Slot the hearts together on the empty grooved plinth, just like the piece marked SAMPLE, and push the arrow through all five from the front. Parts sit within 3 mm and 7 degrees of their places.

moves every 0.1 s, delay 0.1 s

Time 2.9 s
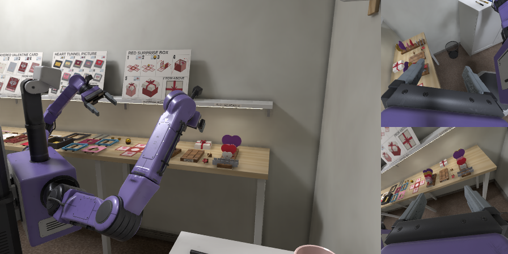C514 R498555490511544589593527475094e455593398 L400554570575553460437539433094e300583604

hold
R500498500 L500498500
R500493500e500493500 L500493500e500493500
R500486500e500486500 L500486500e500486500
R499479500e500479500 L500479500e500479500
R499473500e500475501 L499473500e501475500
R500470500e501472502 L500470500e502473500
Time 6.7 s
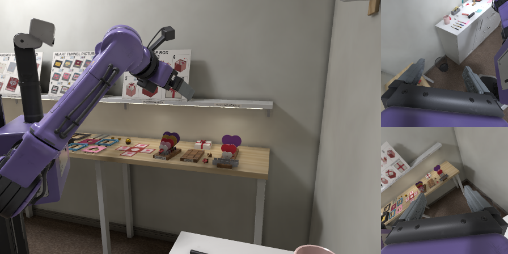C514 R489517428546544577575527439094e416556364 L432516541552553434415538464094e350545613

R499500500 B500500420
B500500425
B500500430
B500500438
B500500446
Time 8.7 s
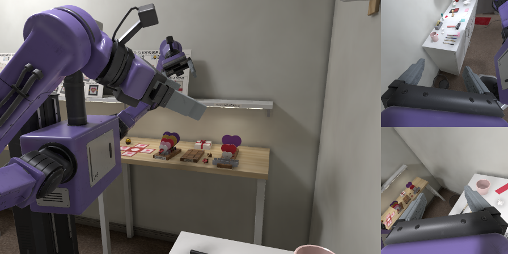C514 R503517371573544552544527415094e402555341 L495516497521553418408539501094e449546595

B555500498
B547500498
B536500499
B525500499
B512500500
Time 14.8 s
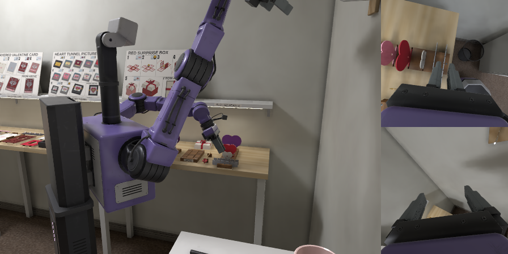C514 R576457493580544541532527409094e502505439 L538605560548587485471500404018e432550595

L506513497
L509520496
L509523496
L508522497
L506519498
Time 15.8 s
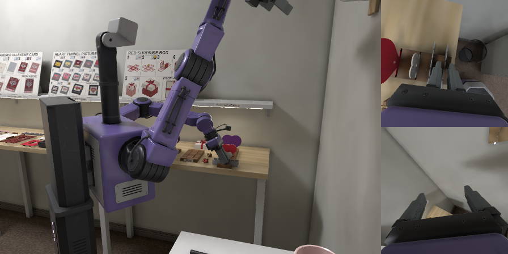C514 R575457493580544541532527409094e502505439 L543618558548587485471500404018e438556593

L500500500500500500482
hold
hold
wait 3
L500493500
L498485501500499500500
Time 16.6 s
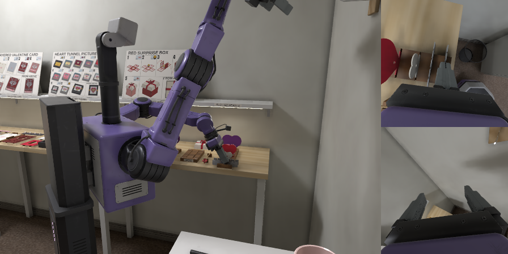C514 R575457493580544541532527409094e502505439 L543618558548587485471500404001e438556593

L492478503500496500500
L485478507500492500500
L480483511500486500500
L477489514500481500500
L476493515500478501500
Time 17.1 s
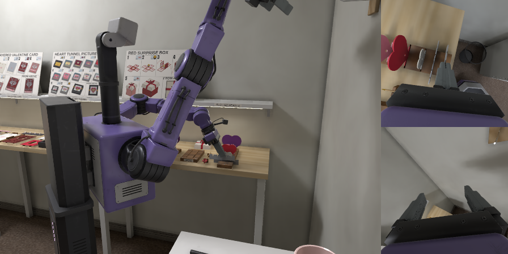C514 R576458493580544541532527409094e502505439 L539611560549587489477500403001e433551595

L476494515500477501500
L476495515499477501500e483493504
L476495516499477501500
L476496517500477501500
L476497518500477501500
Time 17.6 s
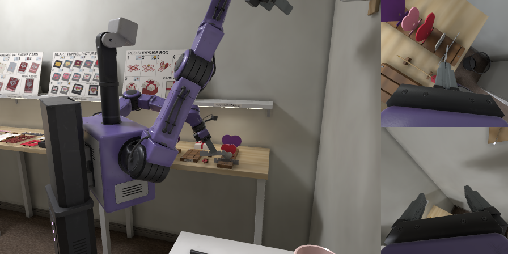C514 R576457493580544541532527409094e502505440 L527607568549587507516499401001e424547597

L476498518500477501500
L476499519500477501500
L477499520500477501500
L477500521500477501500
L478501522499476502500
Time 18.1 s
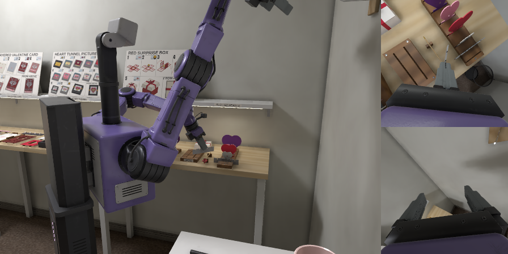C514 R575457493580544541532527409094e502505440 L516606576543587524550499414001e418544598

L479501523499476502500
L481501524500477502500
L481502524500477501500
L482502524500477501500
L482503525500477501500
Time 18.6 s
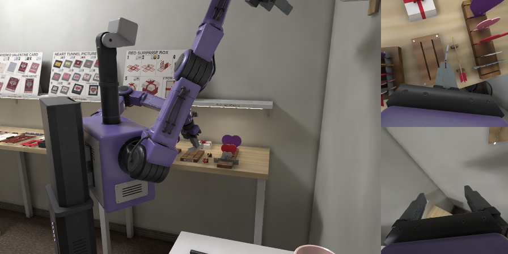C514 R575457493580544541532527409094e502505440 L507607587530588536578499438001e414542598

L483504525500477501500
L484506524500478501500
L488509517500484501500
L493512510500490501500
L497511504
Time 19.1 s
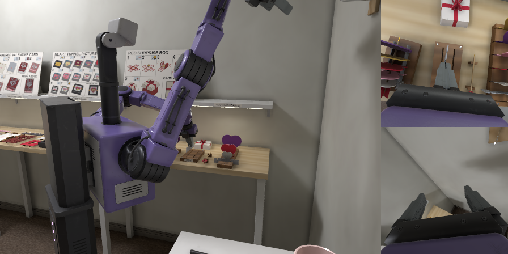C514 R575457493580544541532527409094e502505440 L500608597516589543594500466001e413542598

L500508501
L500505500
hold
hold
L500501500
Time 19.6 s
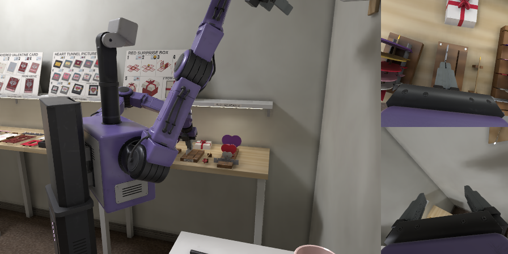C514 R575457493580544541532527409094e502505440 L499613599513589544596500471001e414543598

hold
hold
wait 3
L500501499
L500502499500500499500
L500504498
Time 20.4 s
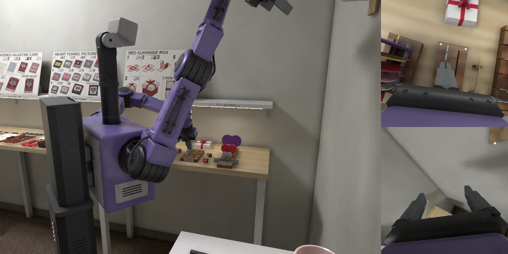C514 R575457493580544541532527409094e502505440 L499613599513589544596500471001e414543599

L500505499
L500504500
L500503502
hold
L500501501502500499500
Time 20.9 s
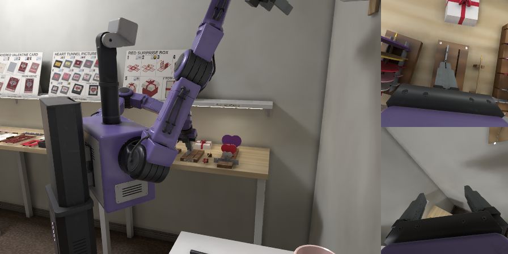C514 R575457493580544541532527409094e502505440 L499615598514589544596500471001e414544599

L500502500503500499500
L500503499503500499500
L500504499502500499500
L500505499
L500505499
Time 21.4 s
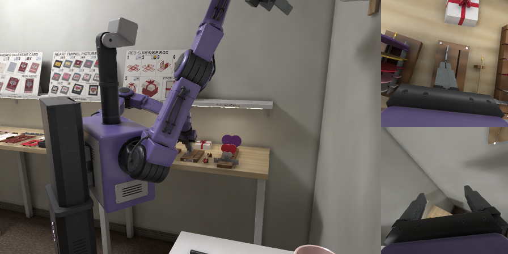C514 R575457493580544541532527409094e502505440 L499616599515587547596499471001e414544599

hold
hold
hold
L500500500500500500510
L500500500500500500508
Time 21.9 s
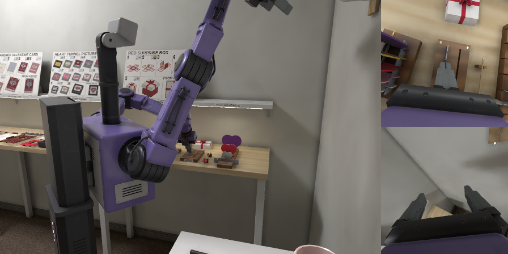C514 R575457493580544541532527409094e502505440 L499617598515587548596499471004e415545599

hold
hold
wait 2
L500492500
L501484499500501500500
L506479495500506500500
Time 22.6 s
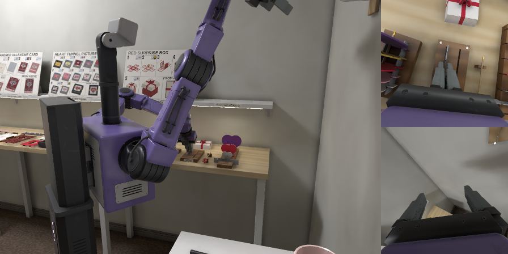C514 R576458493580544541532527409094e502505440 L499616599515587548596499471009e415545599

L511482491500512500509
L517488487501517500500
L520494485500520500500
L521497483500522500500
L521497483500522500500
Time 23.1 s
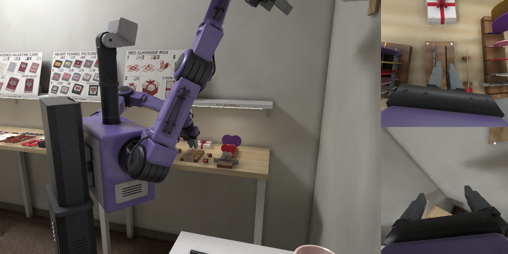C514 R575457493580544541532527409094e502505440 L505610594525587543587499451018e414542598

L520497483500522500500
L521497483500522500500
L521498483500522500500
L521498483500522499500
L521498483500522499500
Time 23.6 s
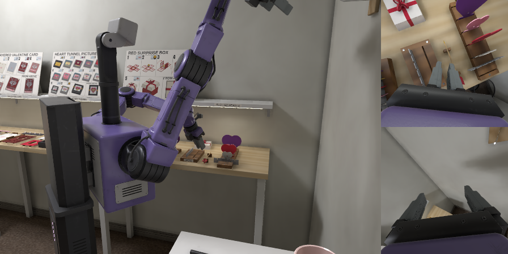C514 R575457493580544541532527409094e502505440 L515608586538587532565500424018e417543598

L520498483500522500500
L521498484500522500500
L521498484500521500500
L521499484500521499500
L521499484500522499500
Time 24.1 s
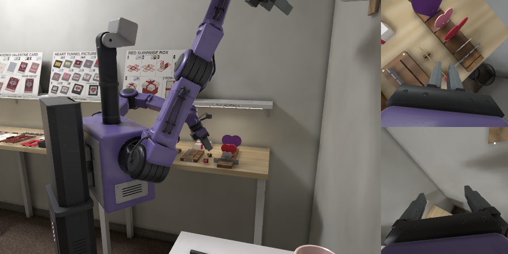C514 R575457493580544541532527409094e502505440 L525608578547587517535500406018e421545597

L521500485500522500500
L521500486500522500500
L521501487500522500500
L522501488499522500500
L522503488499522500500
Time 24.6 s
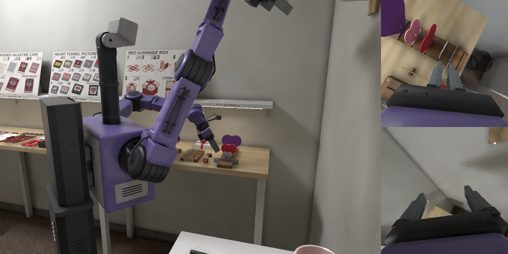C514 R575457493580544541532527409094e502505440 L534608571550587500500500400018e427548596

L522505489500521499500
L519508491500517499500
L515511493500513499500
L509510495500507500500
L505508498
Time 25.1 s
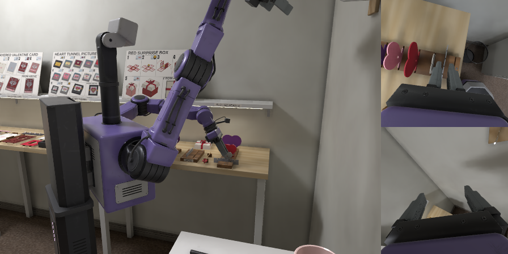C514 R576458493580544541532527409094e502505440 L543611567548587487474500403018e435553594

L502504499
L500503500
L500502500
hold
hold
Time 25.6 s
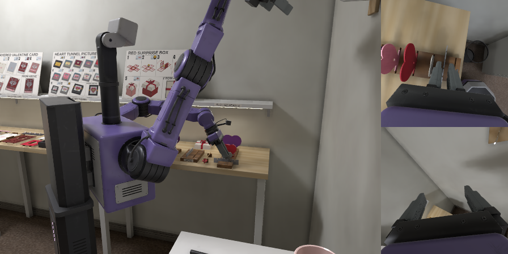C514 R575457493580544541532527409094e502505440 L544613566548587486472500404018e436555594

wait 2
L502505499
L504510499500501500500
L504513499
L503511500
L501507499
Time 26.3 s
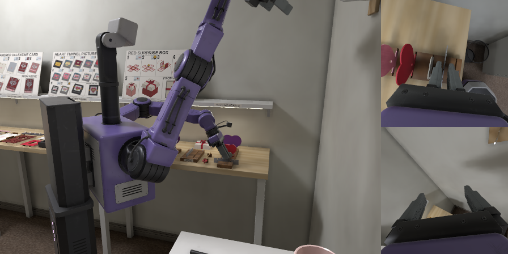C514 R575457493580544541532527409094e502505440 L545616566548587485471500404018e438556593

hold
hold
L500500500
L500500500500500500482
hold
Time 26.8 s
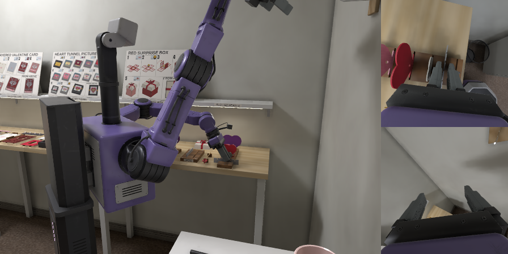C514 R575457493580544541532527409094e502505440 L545618566548587485471500404018e438557593

hold
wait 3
L500493500
L499486501
L496477502500497500500
L492473505500494500500
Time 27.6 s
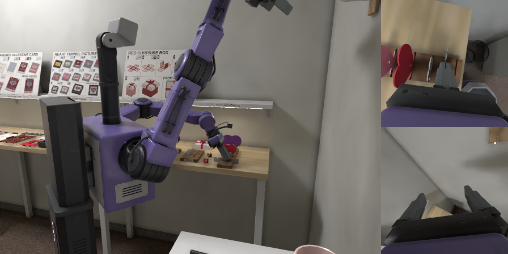C514 R576458493580544541532527409094e502505440 L545616566548587485471500404001e438556593

L492472508500488500500
L493473511500483500500
L493475511500479501500
L492476511500478501500
L489478510499478501500
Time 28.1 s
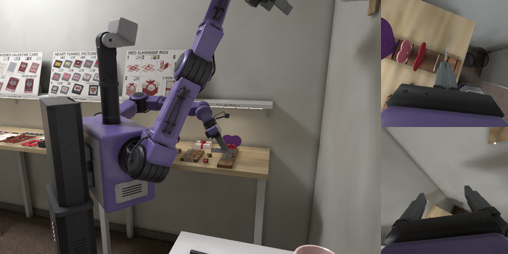C514 R575457493580544541532527409094e502505440 L542604570550587495490500400001e434549593

L486480510499479501500
L483484511500479501500
L481488512500479501500
L480493512500478501500
L480499513500478501500
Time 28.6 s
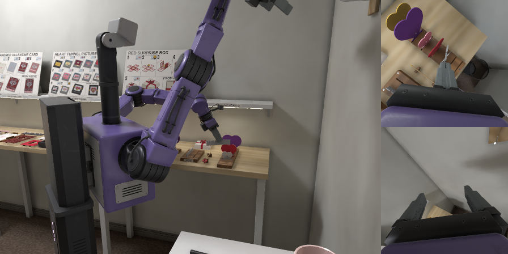C514 R575457493580544541532527409094e502505440 L536595575548587511525499403001e429541593

L480503514500478501500
L480506516500479501500
L480508516500479501500
L480509516500479501500
L480510516500478501500
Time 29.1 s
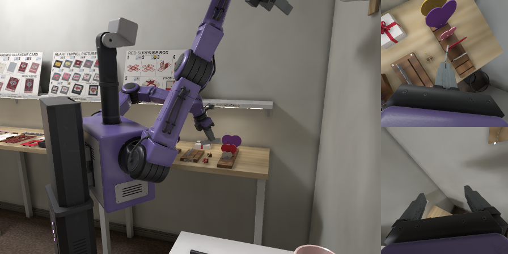C514 R575457493580544541532527409094e502505440 L526597581540588526556499417001e425538593

L479511516500478501500
L479512516500478501500
L479513516500479501500
L479513516500479501500
L479514516500479501500
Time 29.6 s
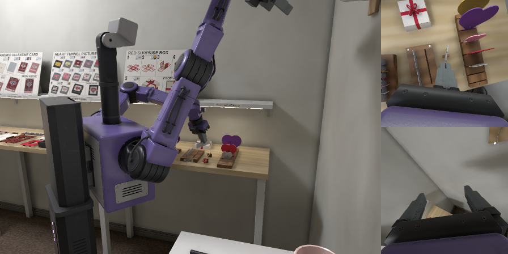C514 R575457493580544541532527409094e502505440 L517602589528588538581499441001e423537593

L480515516500479501500
L481516514499480501500
L487516510500486500500
L492515505500492500500
L497512502
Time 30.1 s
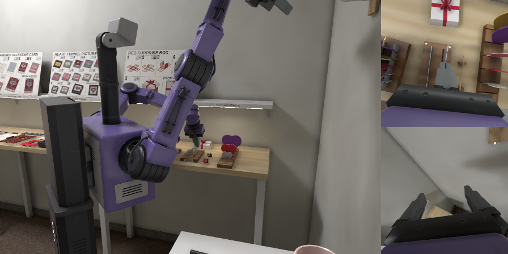C514 R575457493580544541532527409094e502505440 L508609596515589544595500469001e422538594

L499508500
L500505500
L500503500
hold
L500501500
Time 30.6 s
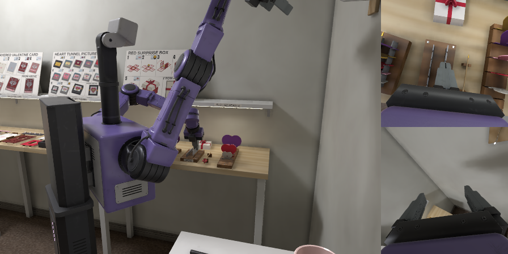C514 R575457493580544541532527409094e502505440 L508613596513589545596500471001e423540594

hold
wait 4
L500501500
L500503499
L500505499
L500505499
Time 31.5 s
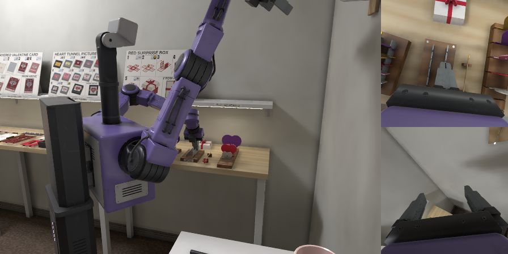C514 R575457493580544541532527409094e502505440 L508613596513589545596500471001e423540594

L500504501
L500503502
L500502502500500499500
L500502501501500499500
L500502500502501499500
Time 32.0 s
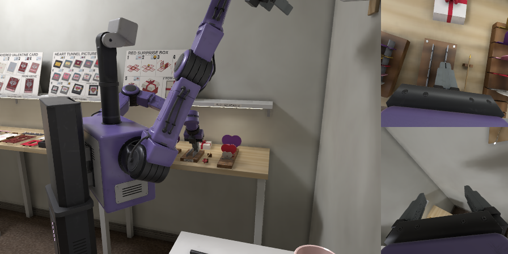C514 R575457493580544541532527409094e502505440 L508615597514588545596500471001e423541595

L500503500503501499500
L500504499503500499500
L500505499
L500505499
hold
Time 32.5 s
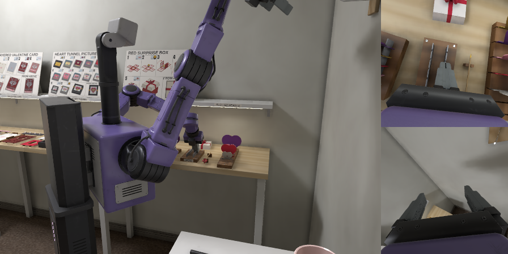C514 R575457493580544541532527409094e502505440 L508617596515587548596499471001e424541595

hold
hold
hold
L500501500500500500510
L500501500500500500508
L500500500
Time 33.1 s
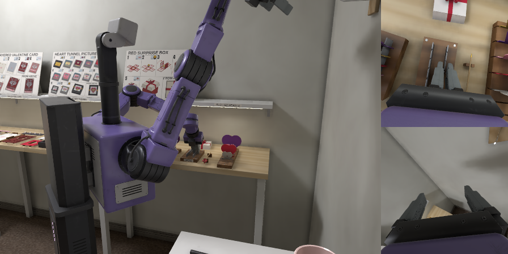C514 R575457493580544541532527409094e502505440 L508617596515587548596499471011e424541595

hold
hold
hold
L500492500
L501484499500501500500
L505479497500506500500
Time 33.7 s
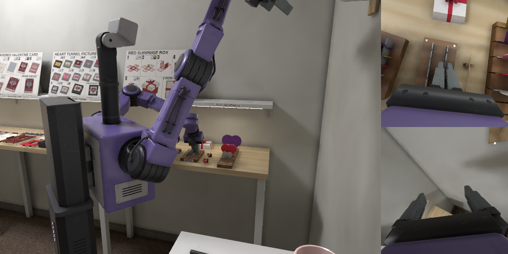C514 R576458493580544541532527409094e502505440 L508616596515587548596499471009e424541595

L510481495500512500515
L514486494500517500500
L517492492500520500500
L518495491500521500500
L518496490500522500500
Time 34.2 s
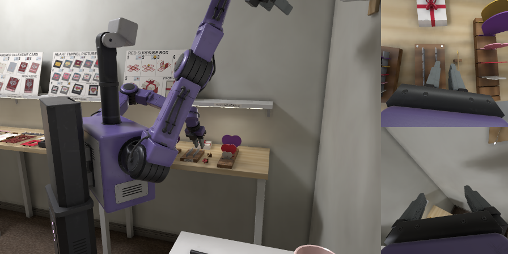C514 R575457493580544541532527409094e502505440 L513609593525587543587499450024e422539594

L518496491500522500500
L518496491500522500500
L518496490500521500500
L517496490500521500500
L517496489500522499500
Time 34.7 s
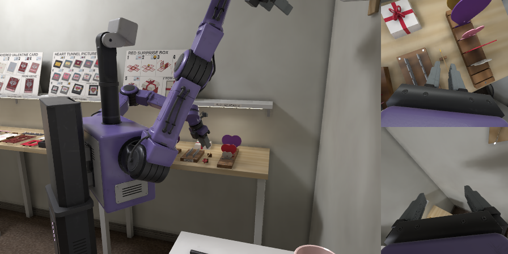C514 R575457493580544541532527409094e502505440 L521607589538587532565500424024e422541595

L517495490500522499500
L517496490500522499500
L517496490500522500500
L516496490500522500500
L516495489500521500500
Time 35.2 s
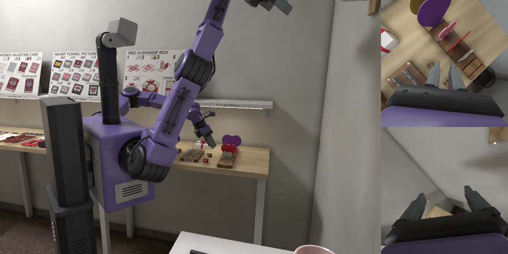C514 R575457493580544541532527409094e502505440 L528606585546587519538500408024e423543596

L516496489500521500500
L516496490500522500500
L516496490500522500500
L516496490500522499500
L516497489500521499500
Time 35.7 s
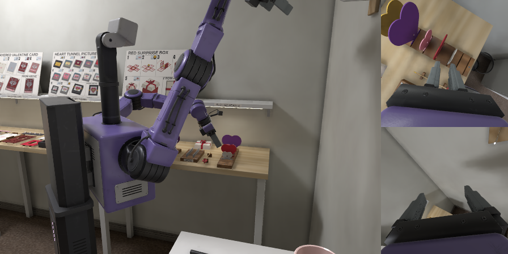C514 R575457493580544541532527409094e502505440 L537604579550587501501500400024e427546596

L515498489500521500500
L514503491500518500500
L512507492500514500500
L508509496500508500500
L504507498
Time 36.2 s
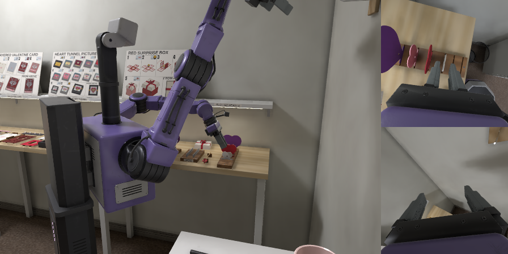C514 R576458493580544541532527409094e502505440 L543605575548587487473500404024e433550594

L502504500
L501503500
L500502500
hold
hold
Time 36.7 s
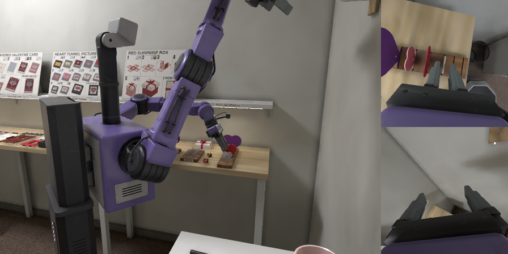C514 R575457493580544541532527409094e502505440 L544607575547587486471500404024e435552594

L500500500
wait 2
L502506499
L503512498499500499500
L504516498
L503515499
L503512499
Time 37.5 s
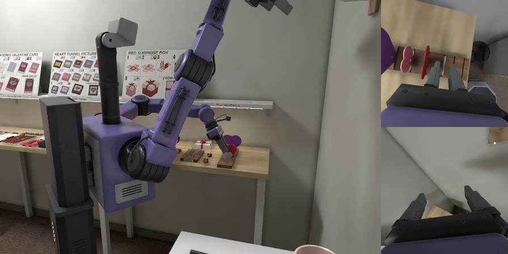C514 R575457493580544541532527409094e502505440 L545609574548587485471500404024e436554594

L502509499
L502505499
hold
hold
hold
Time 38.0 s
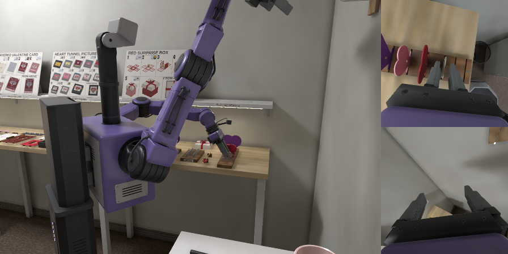C514 R576457493580544541532527409094e502505440 L546614574548586485471500404024e437556594

L499500500500500500476
hold
hold
hold
hold
hold
